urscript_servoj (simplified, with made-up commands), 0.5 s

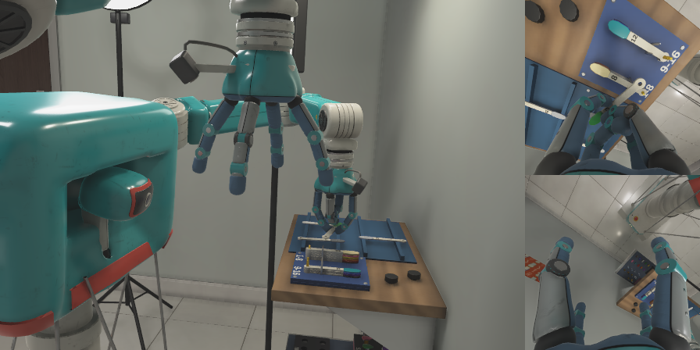R joints 117 56 -74 100 121 -99 -17, 405 -141 257, 0 0 -100, 0 100 0, 126, tips 0 -73 123, 72 0 123, 0 72 123, -72 0 123. L joints 84 69 -71 112 -83 88 -38, 439 262 67, 0 0 -100, -16 -99 0, 0, tips 0 -11 106, 10 0 123, 0 16 78, -10 0 123. Torso joints 340. Base. Camera 546 -604 355, -28 94 -21, 96 29 3
right: servoj([2.0403, 0.9770, -1.2972, 1.7500, 2.1104, -1.7230, -0.3043])
right: rq_move(0)
right: set_thumb([0.000, -0.073, 0.123])
right: set_index([0.072, 0.000, 0.123])
right: set_middle([0.000, 0.072, 0.123])
right: set_ring([-0.072, 0.000, 0.123])
left: servoj([1.4733, 1.2071, -1.2423, 1.9587, -1.4496, 1.5307, -0.6622])
left: rq_move(255)
left: set_thumb([0.000, -0.011, 0.106])
left: set_index([0.010, 0.000, 0.123])
left: set_middle([0.000, 0.016, 0.078])
left: set_ring([-0.010, 0.000, 0.123])
set_torso([0.340])
set_base([0.000, 0.000, 0.0000])

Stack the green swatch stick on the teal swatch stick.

right: servoj([2.0412, 0.9765, -1.2969, 1.7487, 2.1110, -1.7239, -0.3045])
left: servoj([1.5202, 1.0097, -1.2404, 1.8734, -1.4776, 1.5577, -1.4944])
left: set_thumb([0.000, -0.014, 0.104])
left: set_index([0.006, 0.000, 0.121])
left: set_middle([0.000, 0.017, 0.080])
left: set_ring([-0.005, 0.000, 0.120])
set_base([0.000, 0.000, 0.0001])
